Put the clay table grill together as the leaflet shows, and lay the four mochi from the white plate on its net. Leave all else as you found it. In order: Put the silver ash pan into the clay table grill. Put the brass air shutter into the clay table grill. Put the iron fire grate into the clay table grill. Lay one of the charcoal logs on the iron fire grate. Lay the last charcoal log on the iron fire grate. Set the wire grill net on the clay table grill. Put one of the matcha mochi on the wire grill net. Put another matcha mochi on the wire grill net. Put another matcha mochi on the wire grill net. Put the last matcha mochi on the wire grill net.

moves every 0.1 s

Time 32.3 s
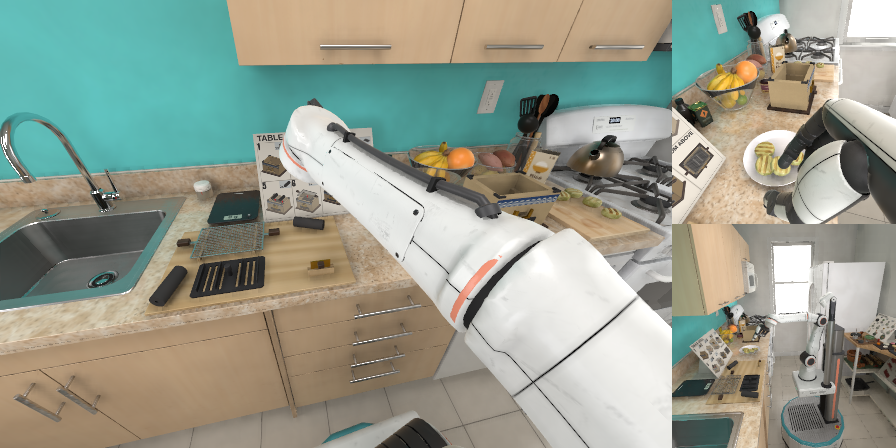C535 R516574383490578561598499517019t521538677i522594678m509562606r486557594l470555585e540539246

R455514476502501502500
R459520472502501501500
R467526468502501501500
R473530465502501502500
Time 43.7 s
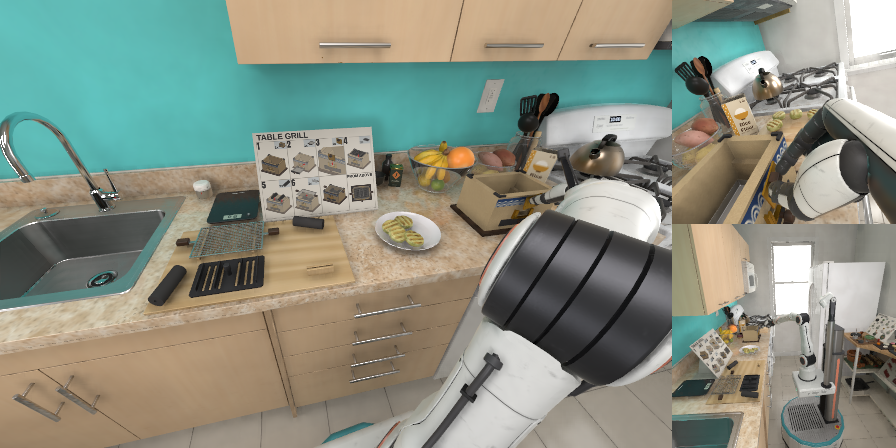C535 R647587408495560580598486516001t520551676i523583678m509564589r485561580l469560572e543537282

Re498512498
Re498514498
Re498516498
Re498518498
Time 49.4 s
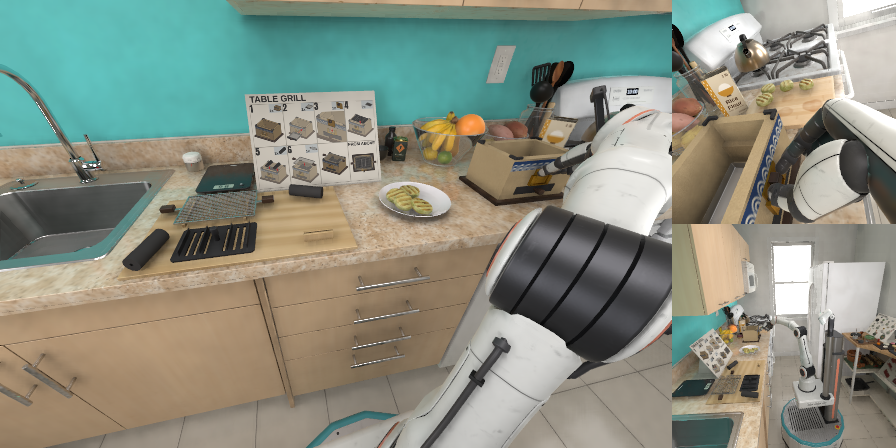C535 R648568412487563577599507511005t519548677i523585678m509564589r485561580l469560572e547539286

Rt501491500i499510500m500501505r500498506l500500504
Ri499507500m500499507r500498505l500498505
Ri499503500m499498511r500498509l501497508
Rt501499500
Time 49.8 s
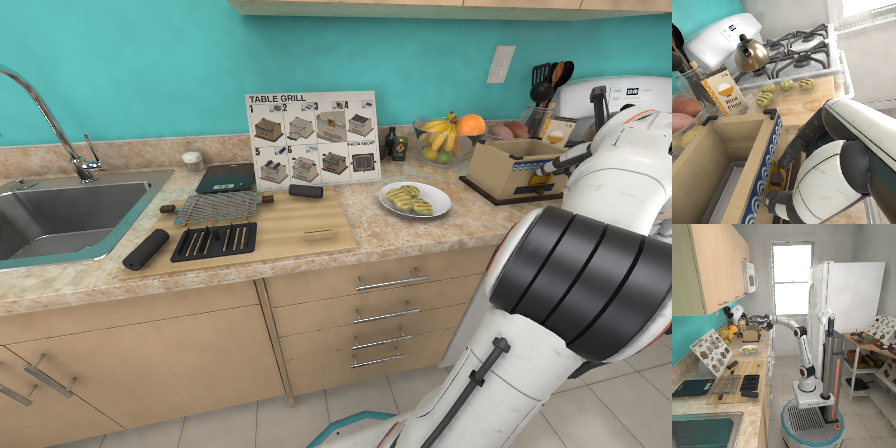C535 R648568412487563577599507512017t520540677i522594678m509563597r485558586l469557578e547539287

Rt501500500m499501505r500499507l501500504
Rm500500503r500500503l501500502
Rm500500503r500500502l501500502
Rm500500503r500500501
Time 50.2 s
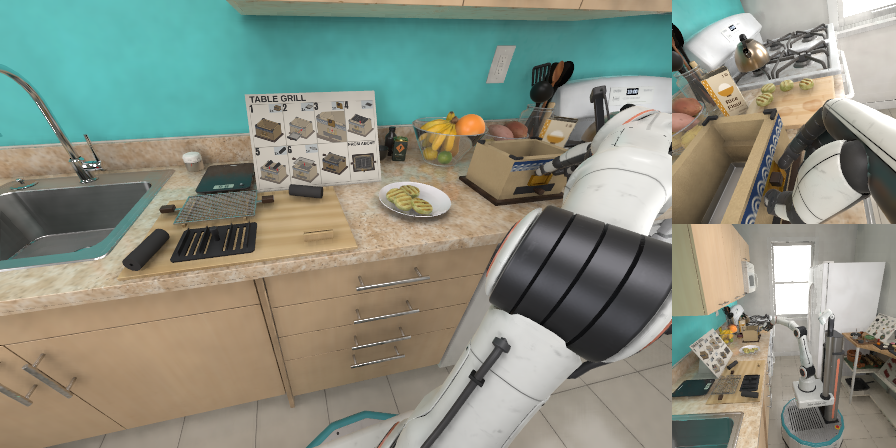C535 R648568412487563577599507512017t521540676i521594678m509561603r486557593l470556584e547539287

R499498498m500500503l501499501
R500493492m500500502
R502487485
R503482479i500499500m499500500
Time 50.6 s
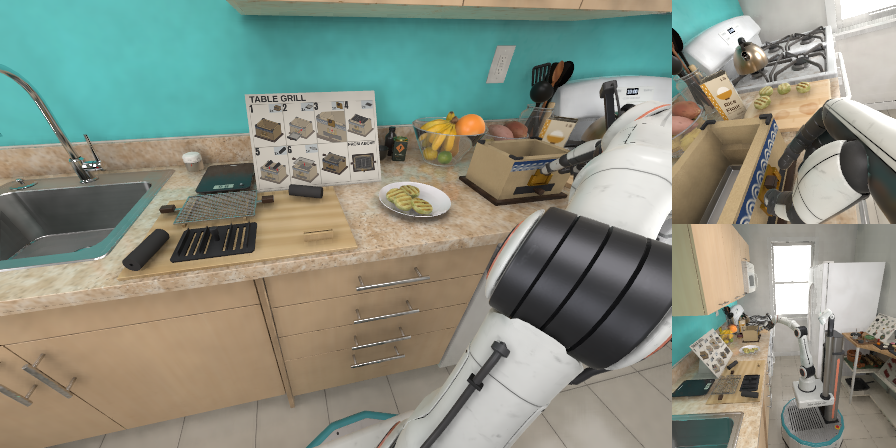C535 R648565407487563577599507511016t521540676i521594678m509561605r486557594l470555584e547539285

R503481478
R502484481
R501488487i501500500
R501494493
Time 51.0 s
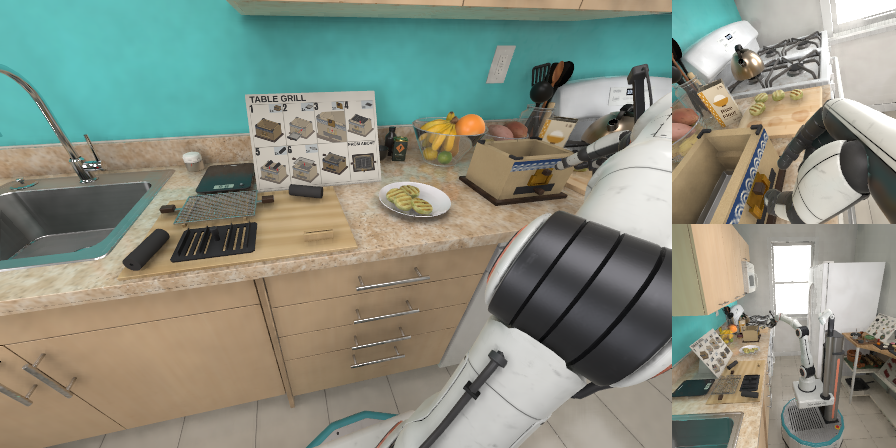C535 R650559400487563577599507511016t521540676i522593678m508561605r486557594l470555584e545538282

R500498498
hold
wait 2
Rt500494502i500508502m499500506
Rt500478503i501524503m498503527
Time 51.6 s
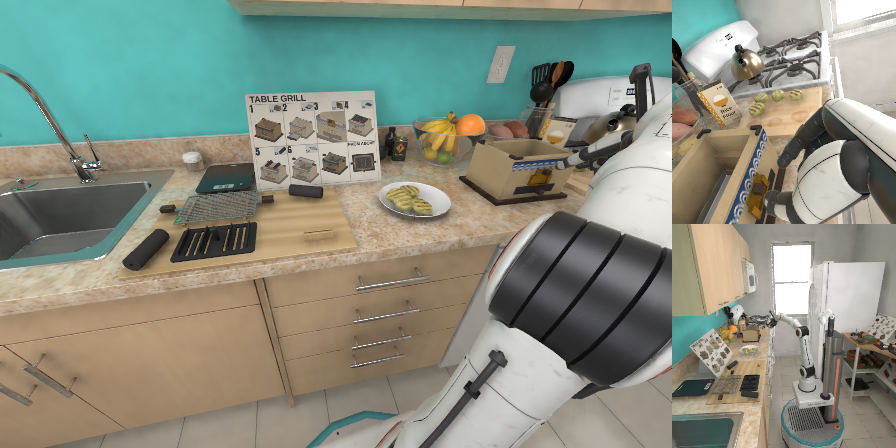C535 R650559400487563577599507512022t521536678i523598679m508561609r486557594l470555584e545538282

Rt500459502i505536503m497531559
Rt501455498i510540499m500577564
Rt501466495i507526497m500574542
Ri507518496m501550512
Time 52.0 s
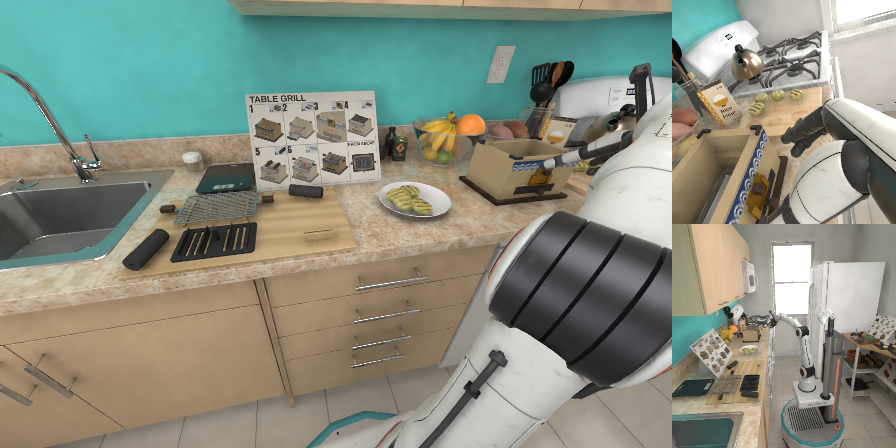C535 R650559400487563577599507512127t522488676i532640680m507633679r486557594l470555584e545538282

Rm501523500
Rm501512500
Ri500502499m501507500
hold
R499498499m501501500
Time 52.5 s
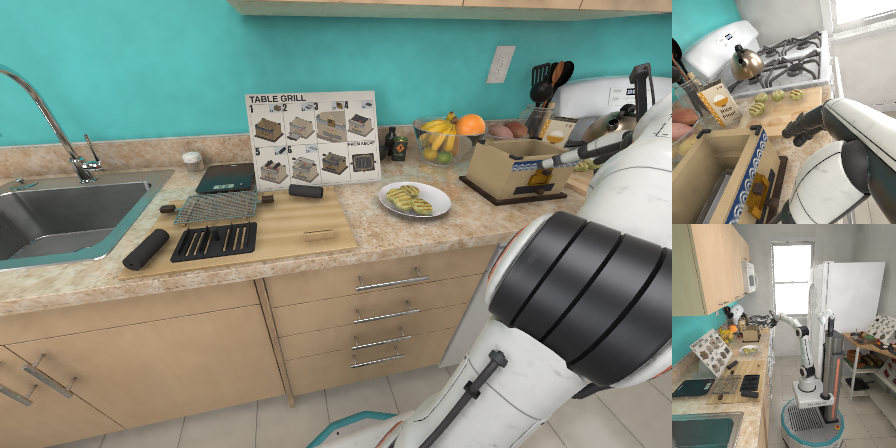C535 R650559400487563577599507511136t522484675i534648677m508649678r486557594l470555584e545538282

R499496499
R499493499e500494500
R499490500e500488500
R499487500e500485500
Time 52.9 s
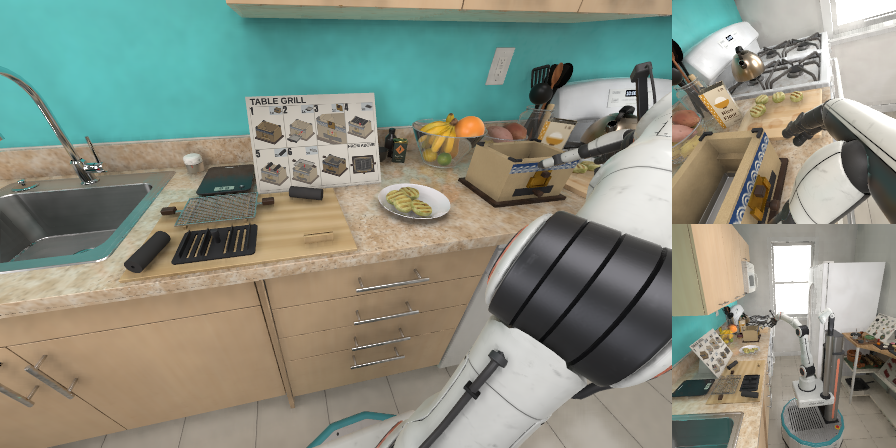C535 R650559400487563577599507511136t522484675i534648677m509649678r486557594l470555584e545538282

R499484500e500484500
R499480499e500481500
R499477499e500479500
R499474499e500479500
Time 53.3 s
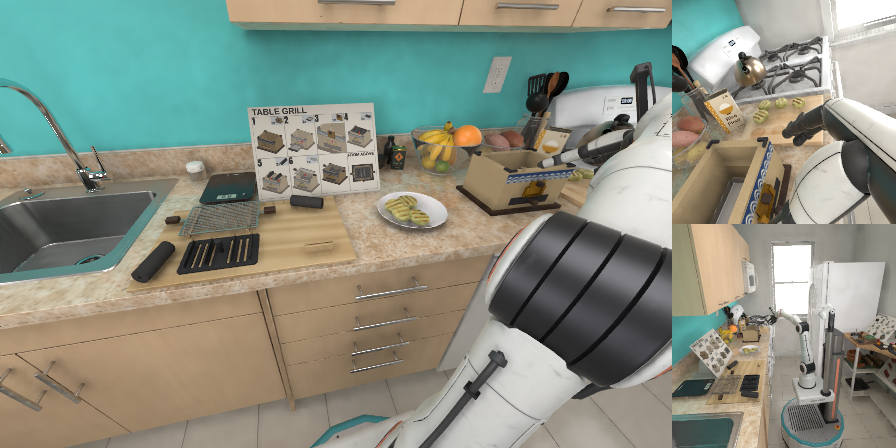C535 R650559400487563577599507512136t522484675i534648677m509649678r486557594l470555584e545538282

R499473500e501480501
R499477500e501480500
R499479500e500480500
R499479500e500480500
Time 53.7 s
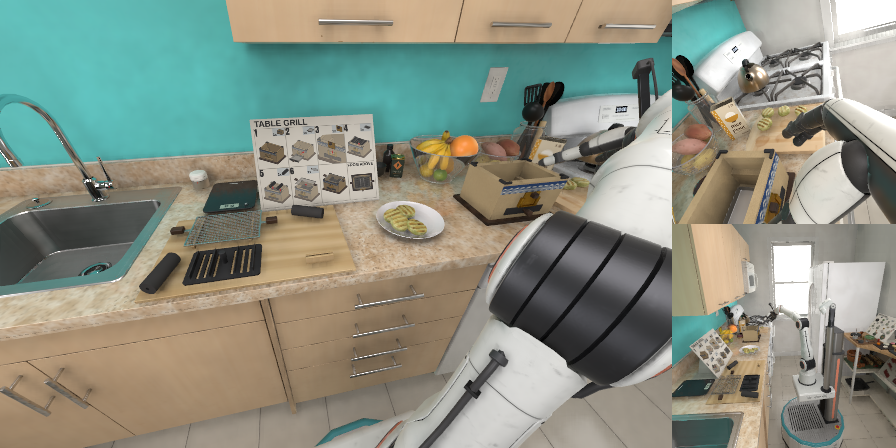C535 R650557400487563576599507511136t522484675i534648677m509649678r486557594l470555584e545537282

R499479499e500479500
R499480499e500479500
R499478499e500479500
R499477500e500479500
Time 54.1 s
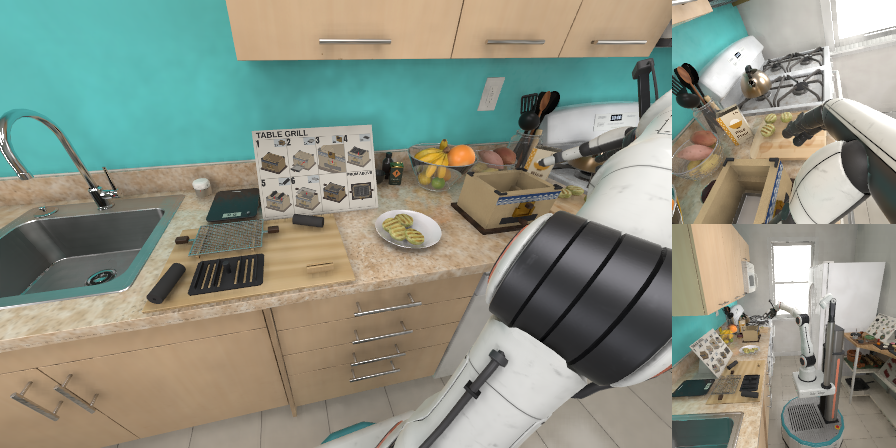C535 R650557400487563576599507512136t522484675i534648677m509649678r486557594l470555584e545538282

R499479500e500479500
R499479500e500480500
R499479499e500480500
R499479499e500480500
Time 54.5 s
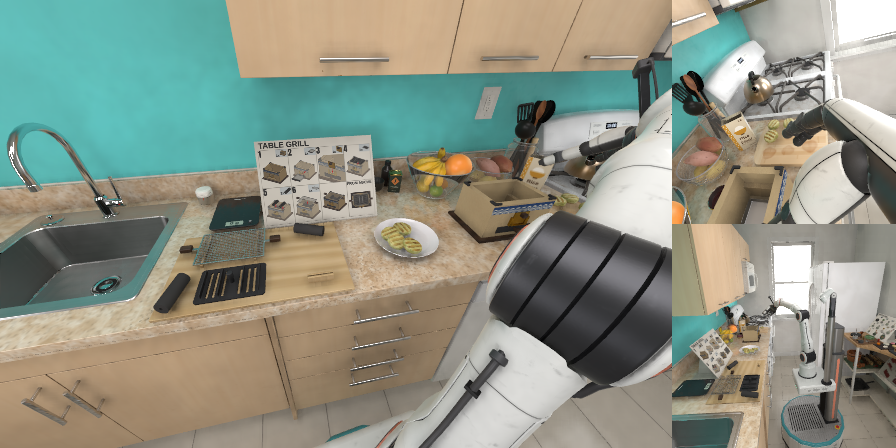C535 R650557400487563577599507512136t522484675i534648677m509649678r486557594l470555584e545538282

R499480499e500480500
R499480500e500480500
R499479500e500479500
R499478500e500479500
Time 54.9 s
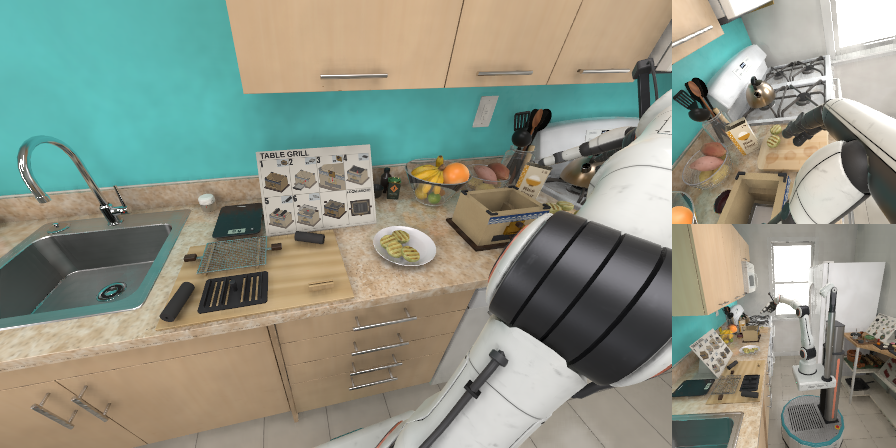C535 R650557400487563577599507512136t522484675i534648677m509649678r486557594l470555584e545538282

R499478499e500479500
R499478499e500479500
R499479499e500479500
R499478500e500479500
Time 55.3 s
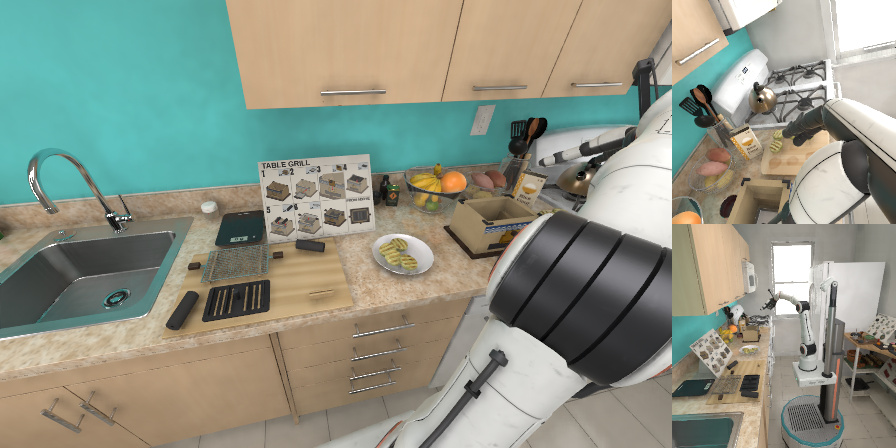C535 R650557400487563576599507512136t522484675i534648677m509649678r486557594l470555584e545538282

R499478500e500479500
R499479499e500479500
R499479499e499479499
R498477499e499479500
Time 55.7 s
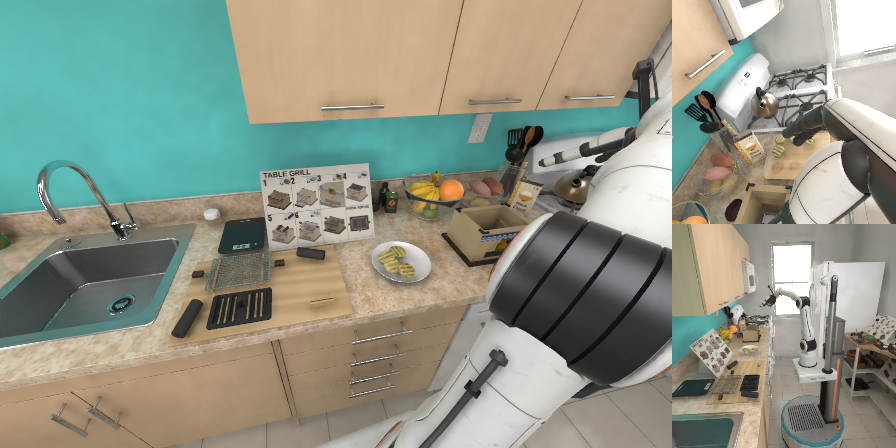C535 R650558400487563577599507512136t522484675i534648677m509649678r486557594l470555584e545538282

R498478500e500480500
R499479500e500480500
R499479500e500479500
R499478499e500479500
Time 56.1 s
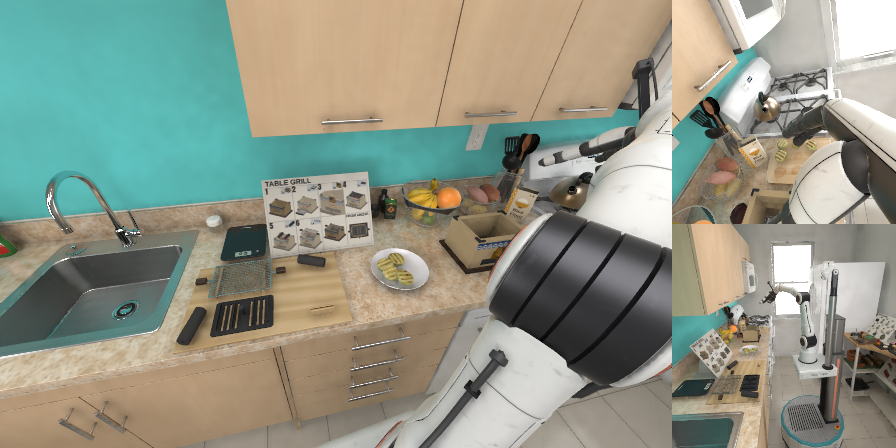C535 R650557400487563577599507511136t522484675i534648677m509649678r486557594l470555584e545538282

R499479499e500479500
R499478499e500479500
R499478500e500479500
R499478500e500479500
